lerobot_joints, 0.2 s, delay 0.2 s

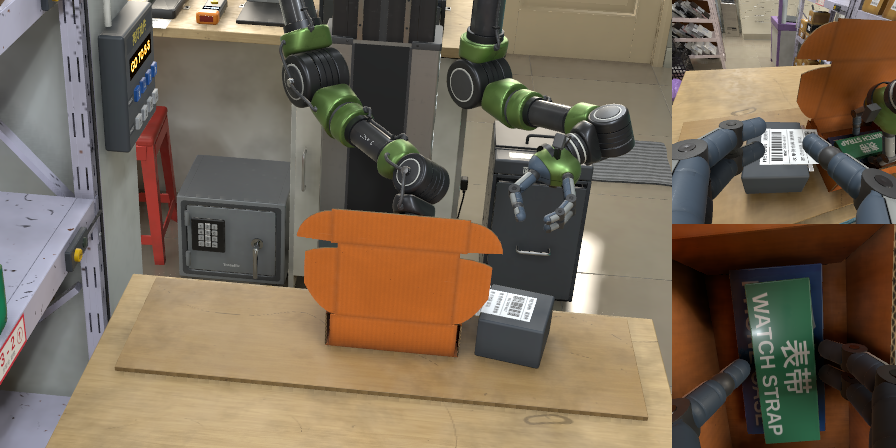R joints -39 22 63 -35 -62 -134, 555 66 46, 0 -17 -98, -100 0 0, 58, tips 0 -38 145, 12 38 147, -12 37 146. L joints 42 -10 110 73 -105 23, 489 303 215, 86 -28 -42, -31 -95 1, 31, tips 0 25 146, 12 -24 147, -12 -24 147. Torso joints 770. Base. Camera 2180 101 1116, -87 -7 -49, -10 99 4
{"right_j1.pos": -38.9, "right_j2.pos": 22.5, "right_j3.pos": 63.4, "right_j4.pos": -35.2, "right_j5.pos": -62.0, "right_j6.pos": -134.2, "right_grip.pos": 46, "right_thumb_x.pos": 0.0, "right_thumb_y.pos": -38.1, "right_thumb_z.pos": 145.2, "right_index_x.pos": 11.5, "right_index_y.pos": 37.6, "right_index_z.pos": 147.1, "right_middle_x.pos": -11.5, "right_middle_y.pos": 37.1, "right_middle_z.pos": 146.0, "left_j1.pos": 41.8, "left_j2.pos": -9.7, "left_j3.pos": 110.0, "left_j4.pos": 73.2, "left_j5.pos": -105.3, "left_j6.pos": 22.8, "left_grip.pos": 25, "left_thumb_x.pos": 0.0, "left_thumb_y.pos": 24.7, "left_thumb_z.pos": 145.7, "left_index_x.pos": 11.5, "left_index_y.pos": -23.6, "left_index_z.pos": 146.8, "left_middle_x.pos": -11.5, "left_middle_y.pos": -23.6, "left_middle_z.pos": 146.8, "t1.pos": 769.6, "forward.pos": 0.0, "left.pos": 0.0, "turn_left.pos": 0.0}

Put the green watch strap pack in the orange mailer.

{"right_j1.pos": -39.0, "right_j2.pos": 22.3, "right_j3.pos": 63.3, "right_j4.pos": -35.5, "right_j5.pos": -61.9, "right_j6.pos": -134.0, "right_grip.pos": 48, "right_thumb_x.pos": 0.0, "right_thumb_y.pos": -39.0, "right_thumb_z.pos": 145.2, "right_index_x.pos": 11.5, "right_index_y.pos": 37.7, "right_index_z.pos": 147.1, "right_middle_x.pos": -11.5, "right_middle_y.pos": 37.9, "right_middle_z.pos": 146.5, "left_j1.pos": 41.8, "left_j2.pos": -9.7, "left_j3.pos": 110.0, "left_j4.pos": 73.2, "left_j5.pos": -105.3, "left_j6.pos": 22.8, "left_grip.pos": 25, "left_thumb_x.pos": 0.0, "left_thumb_y.pos": 25.0, "left_thumb_z.pos": 145.8, "left_index_x.pos": 11.5, "left_index_y.pos": -23.5, "left_index_z.pos": 146.7, "left_middle_x.pos": -11.5, "left_middle_y.pos": -23.5, "left_middle_z.pos": 146.7, "t1.pos": 769.5, "forward.pos": 0.0, "left.pos": 0.0, "turn_left.pos": 0.0}
